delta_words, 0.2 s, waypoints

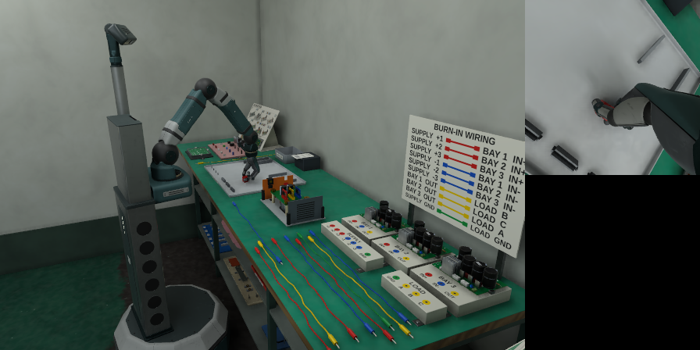R -111 703 1937, -55 80 -25, 73 60 33, 0, tips 57 54 111, 20 45 120, 5 35 74. Base. Camera 1527, -1 33 94, 100 3 0

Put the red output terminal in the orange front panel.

R right 5 up 20 near 6 tipaway 0t493503501i500497498m500500500 B500500500
